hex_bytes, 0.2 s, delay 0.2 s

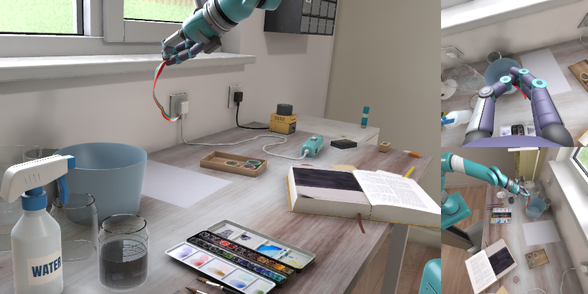R -93 60 813, -66 56 50, 65 10 75, 0, tips 0 -2 121, 10 0 124, -10 2 124. Camera 1132, 2 27 96, 100 -7 0

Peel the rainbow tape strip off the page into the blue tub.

8966EE92380E880780FFF800800800800800800800800800
